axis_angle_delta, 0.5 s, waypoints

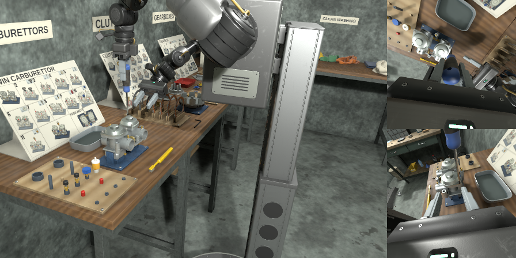R 417 -130 1007, 13 90 -42, 99 -15 0, 48. L 458 -63 1131, 1 -2 -100, 9 -100 2, 33. Base. Camera -19 987 1428, 18 -90 -40, -97 -23 6

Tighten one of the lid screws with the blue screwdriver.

right position: 0.0 0.0 0.0
left position: -0.4 0.6 0.3; rotation: 0.02 0.02 1.00 53.1; gripper: 0.0
base: 0.0 0.0 0.0
